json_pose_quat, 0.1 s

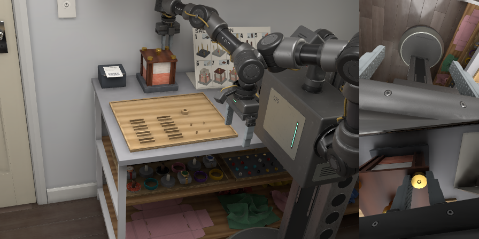R 271 -852 174, 0 0 -100, -99 -12 0, 24. L 370 111 307, 0 0 -100, 0 -100 0, 110. Base. Camera 927 1041 982, -32 -79 -52, -94 33 8
{"right": {"position": [0.271, -0.852, 0.174], "rotation": [0.000, 0.749, -0.663, 0.001], "gripper": 0.024}, "left": {"position": [0.370, 0.111, 0.307], "rotation": [0.000, 1.000, 0.000, 0.000], "gripper": 0.110}, "base": [0.000, 0.000, 0.000]}

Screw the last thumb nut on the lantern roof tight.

{"right": {"position": [0.271, -0.851, 0.174], "rotation": [0.000, 0.785, -0.620, 0.001], "gripper": 0.034}, "left": {"position": [0.370, 0.112, 0.307]}}
